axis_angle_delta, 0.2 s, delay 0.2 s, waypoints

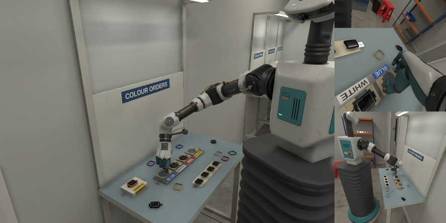R 308 -448 53, -2 0 -100, 50 86 -1, 29, tips 16 16 107, 16 77 108, 6 44 74, -10 40 66, -22 39 60. Base. Camera 675 447 694, -36 -87 -33, -92 40 -4

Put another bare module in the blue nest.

position: 1.8 1.7 -0.1; rotation: -0.01 -0.03 -1.00 17.0; gripper: 3.0; thumb: 0.0 0.0 0.0; middle: 0.0 0.0 0.0; ring: 0.0 0.0 0.0; little: 0.1 0.0 -0.1
base: 0.0 0.0 0.0
